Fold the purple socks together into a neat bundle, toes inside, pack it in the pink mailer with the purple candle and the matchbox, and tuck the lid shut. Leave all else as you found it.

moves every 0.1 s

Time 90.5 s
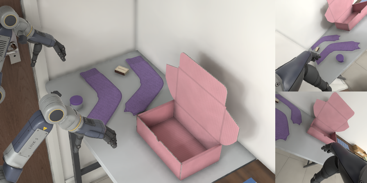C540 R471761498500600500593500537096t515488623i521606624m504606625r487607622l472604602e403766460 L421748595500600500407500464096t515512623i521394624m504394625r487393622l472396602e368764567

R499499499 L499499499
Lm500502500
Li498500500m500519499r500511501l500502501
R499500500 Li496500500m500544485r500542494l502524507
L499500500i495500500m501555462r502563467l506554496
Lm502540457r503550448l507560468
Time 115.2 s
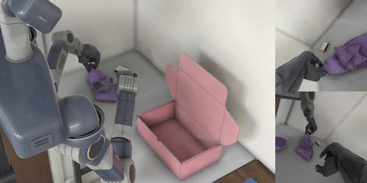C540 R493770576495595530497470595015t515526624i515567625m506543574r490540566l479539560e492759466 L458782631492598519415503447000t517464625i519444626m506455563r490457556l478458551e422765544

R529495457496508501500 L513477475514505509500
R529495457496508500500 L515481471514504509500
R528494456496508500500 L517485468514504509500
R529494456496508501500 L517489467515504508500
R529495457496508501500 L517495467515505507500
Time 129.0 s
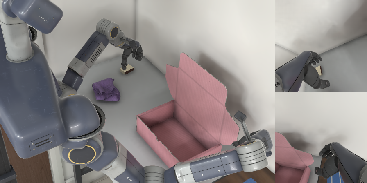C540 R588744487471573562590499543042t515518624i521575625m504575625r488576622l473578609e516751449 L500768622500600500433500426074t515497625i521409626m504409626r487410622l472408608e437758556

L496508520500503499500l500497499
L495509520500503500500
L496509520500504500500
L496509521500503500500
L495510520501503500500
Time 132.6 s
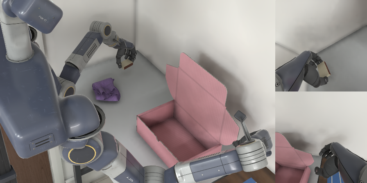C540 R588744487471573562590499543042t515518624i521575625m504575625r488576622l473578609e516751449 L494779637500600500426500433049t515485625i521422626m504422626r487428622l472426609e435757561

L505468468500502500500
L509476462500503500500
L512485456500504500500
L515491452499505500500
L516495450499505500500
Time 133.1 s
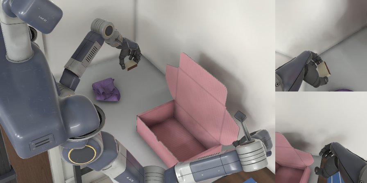C540 R588744487471573562590499543042t515518624i521575625m504575625r488576622l473578609e516751449 L500767616500600501422501438049t515485625i521422626m504422626r487428622l472426609e435760554

L516495451500505500500
L516495451500505500500
L516495451499504500500
L516495451499504500500
L516495451500505500500
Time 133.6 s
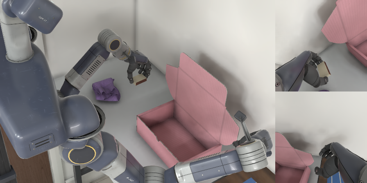C540 R588744487471573562590499543042t515518624i521575625m504575625r488576622l473578609e516751449 L509765589500600500417500444049t515485625i521422626m504422626r487428622l472426609e434763546

L517495451500505500500
L518496451499505500500
L520497453499504500500
L522497454500504500500
L524499454500504500500
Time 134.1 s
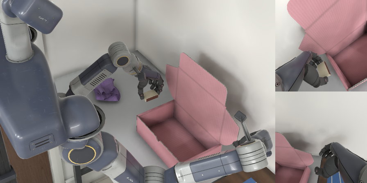C540 R588744487471573562590499543042t515518624i521575625m504575625r488576622l473578609e516751449 L519763563500600500412500452049t515485625i521422626m504422626r487428622l472426609e438762542

L525500454499504500500
L525500455499504500500
L525499456500504499500
L525499455500504499500
L525500455500504500500
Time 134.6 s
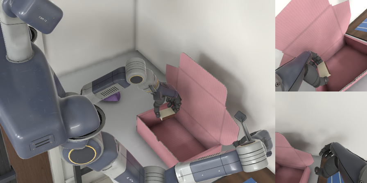C540 R588744487471573562590499543042t515518624i521575625m504575625r488576622l473578609e516751449 L534763538500600500409500458049t515485625i521422626m504422626r487428622l472426609e448759539

L525500455500504500500
L524500456500504499500e524487492
L523502458499503499500e522487492
L522507463499503499500
L520516472
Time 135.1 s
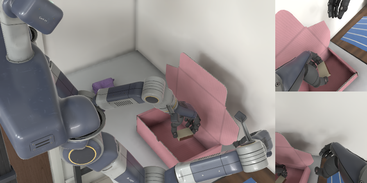C540 R588744487471573562590499543042t515518624i521575625m504575625r488576622l473578609e516751449 L547765514500600500407500464049t515485625i521422626m504422626r487428622l472426609e460752534

L516525482500502500500
L511533493
L507538500
L503537502
L500531502
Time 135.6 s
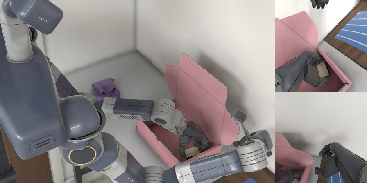C540 R588744487471573562590499543042t515518624i521575625m504575625r488576622l473578609e516751449 L554783509500600500406500466049t515485625i521422626m504422626r487428622l472426609e459753532

L499523501
L499516501t501491499i500504499m500504499
L499509501t500497500i500502500m500501500
L498505501t500501500i500499500m500499500r500499500l500499500
Lt500502500i500498500m500498500r500497500l500497500
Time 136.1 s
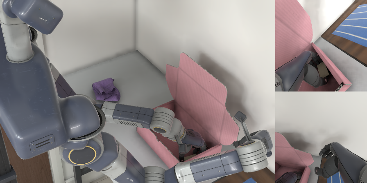C540 R588744487471573562590499543042t515518624i521575625m504575625r488576622l473578609e516751449 L554791510500600500406500466051t515487625i521421626m504421626r487428622l472426609e457755532

Lt500503500i500497500m500497500r500496500l500496500
L499499500t500504500i500496500m500496500r500495500l500495500
Lt500507500i500492500m500492500r500486500l501488500
Li500494500
Ll501494500
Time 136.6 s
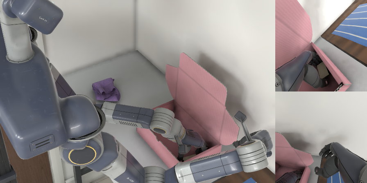C540 R588744487471573562590499543042t515518624i521575625m504575625r488576622l473578609e516751449 L554791510500600500406500466066t515493625i521413626m504413626r487414622l473413609e457755531

L499498500t500501500
L499493500l500499500
L499486500l500498500
L498475501
L498465501l500499500
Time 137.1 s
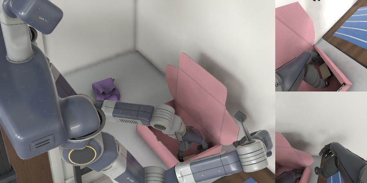C540 R588744487471573562590499543042t515518624i521575625m504575625r488576622l473578609e516751449 L554785510500600500406500466068t515495625i521412626m504412626r487412622l473410609e458754532

L496459503
L492458505t500504500i500496500m500496500r500496500l499496498
L483465510501501500500
L474476516l500497499
L465488523501501501500
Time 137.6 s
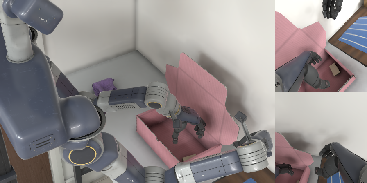C540 R588744487471573562590499543042t515518624i521575625m504575625r488576622l473578609e516751449 L547766514501600501406501467075t515498625i521409626m504408626r487408622l472407607e459753534

L459495528501501501500
L456499529502501501500
L455500529502502501500
L455500529502502501500
L456500530
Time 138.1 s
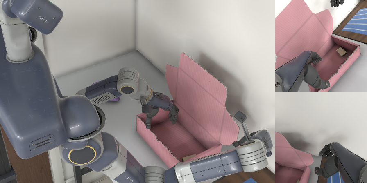C540 R588744487471573562590499543042t515518624i521575625m504575625r488576622l473578609e517751449 L525765530500600504405501470075t515498625i521409626m504408626r487408622l472406608e441762537

L456500530502501501500
L455501529502502501500
L455500529502502501500
L456500530
L456500530502501501500
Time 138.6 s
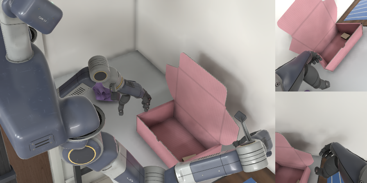C540 R588744487471573562590499543042t515518624i521575625m504575625r488576622l473578609e517751449 L501765546499600506404501472075t515498625i521409626m504408626r487408622l472406608e420767532

L456500529502501501500
L456500528502502501500
L455500529
L455500529502501501500
L456500529502502501500
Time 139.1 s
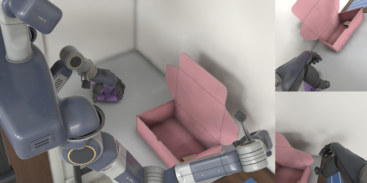C540 R588744487471573562590499543042t515518624i521575625m504575625r488576622l473578609e517751449 L477765562499600509403501474075t515498625i521409626m504408626r487408622l472406608e407767521

L456500529502502501500
L456500529502501501500
L457501529502501501500
L459504527502502501500
L465512522
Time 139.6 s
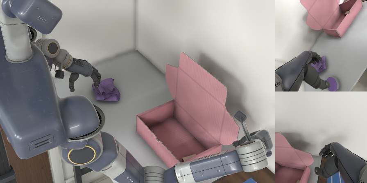C540 R588744487471573562590499543042t515518624i521575625m504575625r488576622l473578609e517751449 L454766578498599513403501477075t515498625i521409626m504408626r487408622l472406608e411767517

L473521517
L483527511501500501500
L491529505
L496524502
L499516500
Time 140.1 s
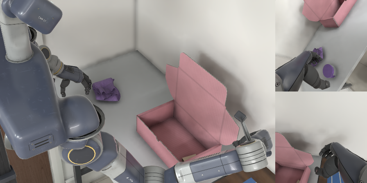C540 R588744487471573562590499543042t515518624i521575625m504575625r488576622l473578609e517751449 L446779584498599514402501478075t515498625i521409626m504408626r487408622l472406608e409765510

L500508499
hold
L499500500
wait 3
L499501500
L499503499
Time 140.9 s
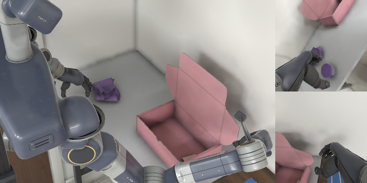C540 R588744487471573562590499543042t515518624i521575625m504575625r488576622l473578609e517751449 L446782584497599514402501478075t515498625i521409626m504408626r487408622l472406608e408765508

L500506499
L500509499
L499512499500501500500
L499513498
L500512498
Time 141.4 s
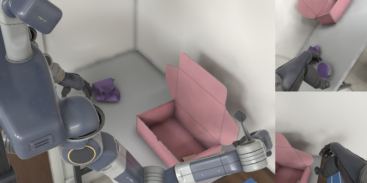C540 R588744487471573562590499543042t515518624i521575625m504575625r488576622l473578609e517751449 L446787583497599513402500479075t515498625i521409626m504408626r487408622l472406608e406764505

L500509499500500500500t500497500i500503500m500504500r500504500l500504501
L499506500t500489500i500511500m500511500r500512500l500511502
L499505500i500511500m500512500r500512500l500511501
Lt500490500i500511500m500512500r500512500l500512500
Lt500491500i500512500m500513500r500512500l500511500
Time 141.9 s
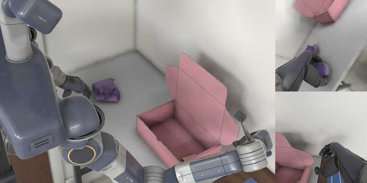C540 R588744487471573562590499543042t515518624i521575625m504575625r488576622l473578609e517751449 L446790583497599513402500479049t515487625i521422626m504423626r487423622l473422609e405763504

Lt500491500i500510500m500506500r500505500l500504500
Lt500502499i500501499m500502499r500506500l500505500
Lt500496499i500501499
Lt501491499i499503499m500502499
L500498499t501487498i499505499m500503499
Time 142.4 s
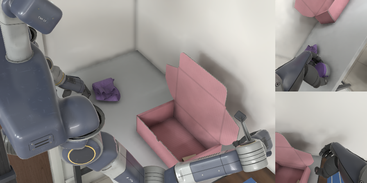C540 R588744487471573562590499543042t515518624i521575625m504575625r488576622l473578609e517751449 L446790583497599513402500479046t515485624i521425625m504425626r487431622l472429609e405763504

L502494498t500489499
L504488497t500488499i500508499m501506499r500502500l500502500
L509479494t500489499
L514472491
L522469487i500507499
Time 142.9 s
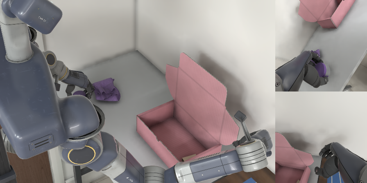C540 R588744487471573562590499543042t515518624i521575625m504575625r488576622l473578609e517751449 L452780580497599514402500479045t515485624i521426625m504425626r487433622l472430609e405764506

L528469485500499500500
L535475482500498500500
L539481480500498500500
L542484478499498500500
L544486478499498499500
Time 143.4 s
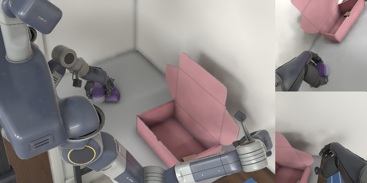C540 R588744487471573562590499543042t515518624i521575625m504575625r488576622l473578609e517751449 L473769569496599513403499475045t515485624i522426625m504425626r487433622l472431609e406766517

L544487478500498499500
L544488478500498499500
L544489477500498499500
L543490475500498500500
L541492472500498500500
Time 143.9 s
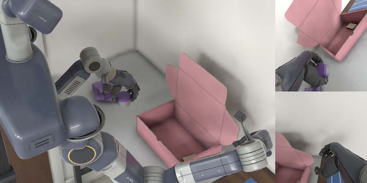C540 R588744487471573562590499543042t515518624i521575625m504575625r488576622l473578609e517751449 L497763556495599514404499472045t515485624i522426625m504425626r487433622l472431609e420767532

L540495470499498499500e532494520
L539497469499498499500
L538498469
L538498467500499500500
L539499467
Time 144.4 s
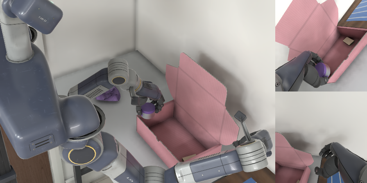C540 R588744487471573562590499543042t515518624i521575625m504575625r488576622l473578609e516751449 L519762539495599513405499469045t515485624i522426625m504425626r487433622l472431609e438763540

L539499467500498499500
L538499468
L536501470499499499500
L533506474499499499500
L527516481
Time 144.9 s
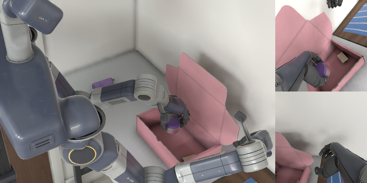C540 R588744487471573562590499543042t515518624i521575625m504575625r488576622l473578609e516751449 L539764523495599513406500466045t515485624i522426625m504425626r487433622l472431609e456755537

L521525489
L514533496
L507538501
L502537503
L500531503
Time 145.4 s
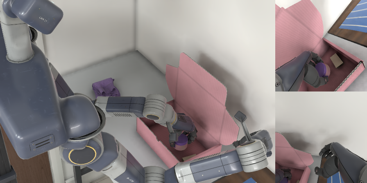C540 R588744487471573562590499543042t515518624i521575625m504575625r488576622l473578609e516751449 L545783521495599513406500466045t515485624i522426625m504425626r487433622l472431609e454756535

L499523502500499500500
L499516501t501491499i499505500m500504499
L499509500t500497500i500502500m500501500
L499504500t500501500i500499500m500499500r500499500l500499500
L499501500t500502500i500498500m500498500r500497500l500497500
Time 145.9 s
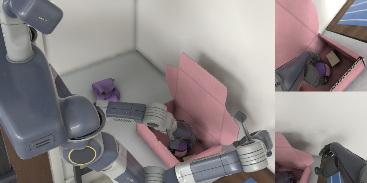C540 R588744487471573562590499543042t515518624i521575625m504575625r488576622l473578609e516751449 L545789521495599513406499466047t515487625i522425626m504424626r487432622l472430609e452757535

Lt500503500i500497500m500497500r500496500l500496500
Lt500504500i500496500m500496500r500495500l500495500
Lt500508500i500489500m500489500r500483500l500483500
Lt500506500r500483500l501486500
Lt500503500
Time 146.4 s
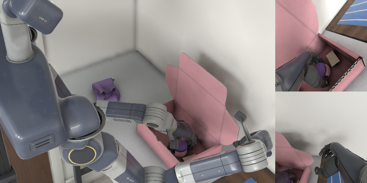C540 R588744487471573562590499543042t515518624i521575625m504575625r488576622l473578609e516751449 L545789521495599513406500466066t515494625i522414626m504413626r487414622l473413610e452757535

L498498501l500497499
L498493500r500499500
L498486500i499500500
L499476500
L499467501
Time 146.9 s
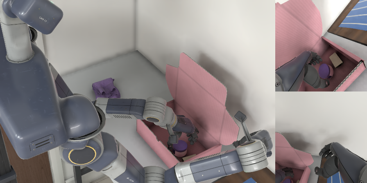C540 R588744487471573562590499543042t515518624i521575625m504575625r488576622l473578609e516751449 L545782521495599513406500466067t515494625i521413626m504412626r487412622l472411609e454757535

L496461504
L493460508t500505500i500495500m500495500r500495500l500495498
L486468516t500513500i500486500m500487500r500488500l500489495
L480478524t500519497i500480497m500479498r501482498l500487494
L474488532t500521493i500478492m500481495r500477493l500481489e484507514
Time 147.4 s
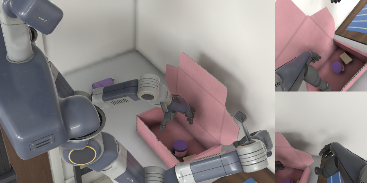C540 R588744487471573562590499543042t515518624i521575625m504575625r488576622l473578609e516751449 L539765530495599513406500466096t515510623i521395624m504395625r488396621l472398603e455755537

L470494538t500516493m500484494r500483494
L468498540m500491495
L468499540l500497498
L468499540
L468499540
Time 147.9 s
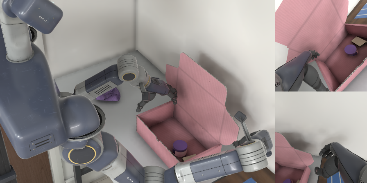C540 R588744487471573562590499543042t515518624i521575625m504575625r488576622l473578609e516751449 L522764551495599513406500466096t515523617i521384618m504383619r487383616l472386595e441761542

L467500540500500500500
L467501540
L466503539499500500500
L465505537497500499500
L464506537497500499500
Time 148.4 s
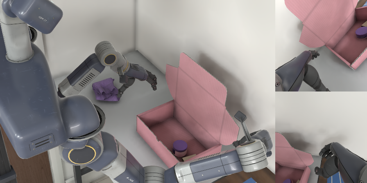C540 R588744487471573562590499543042t515518624i521575625m504575625r488576622l473578609e516751449 L504766573496599509406500466096t515523617i521384618m504383619r487383616l472386595e428765540

L464507537497500499500
L465507537497500499500
L465507537497500499500
L464508536497500499500
L464508535497500499500
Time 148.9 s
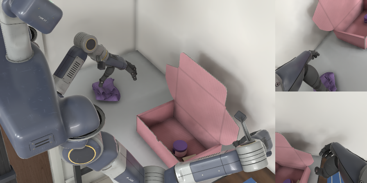C540 R588744487471573562590499543042t515518624i521575625m504575625r488576622l473578609e516751449 L485770593499600503406500466096t515523617i521384618m504383619r487383616l472386595e422766539

L468512532497500499500
L473517528498500499500
L481521520
L487523512499499500500
L493519506
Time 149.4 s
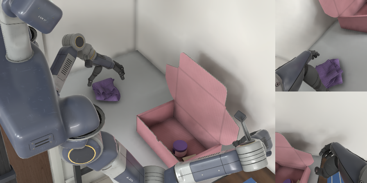C540 R588744487471573562590499543042t515518624i521575625m504575625r488576622l473578609e516751449 L474781604500600500406500466096t515523617i521384618m504383619r487383616l472386595e420766538

L498514501
L500508499
hold
hold
hold
L499503499
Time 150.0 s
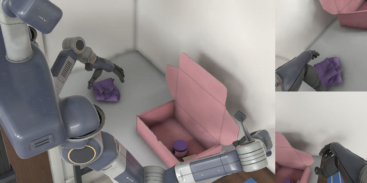C540 R588744487471573562590499543042t515518624i521575625m504575625r488576622l473578609e516751449 L475784604500600500406500466096t515523617i521384618m504383619r487383616l472386595e420767537

L499507499
L500512499
L500514499t500495502i500505503m500504503r500505503l500504503
L500513499t500487506i500513507m500512506r500513506l500511508
L499511499m500512506r500513505
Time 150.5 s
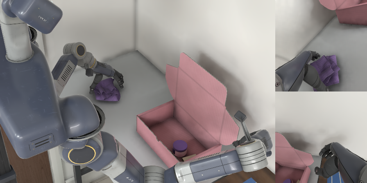C540 R588744487471573562590499543042t515518624i521575625m504575625r488576622l473578609e516751449 L475790604500600500406500466096t515515621i521391623m504391623r487391620l472393600e418767534

L499507499t500493504i500514504m500512503r500511503l500509506
Lt500492502i500511501m500511501r500511501l500509505
Lt500491501i500512500m500512500r500512500l500509504
Lt500487501i500511500m500512500r500512500l501510504
Li500512500m500512500r500512500l501508503
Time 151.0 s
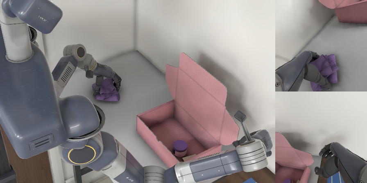C540 R588744487471573562590499543042t515518624i521575625m504575625r488576622l473578609e516751449 L475792604500600500406500466074t515500626i521412625m504410625r487410622l472408608e418767533

Lt500494499i500512500m500512500r500512500l500512502
Lt500495499i500511500m500512500r500512500l500514501
Lt500491499i500512500m500512500r500512500l500511500
Lt500490500i500512500m500512500r500512500l500510499
Lt500490500i500505500m500505500r500505500l500504500
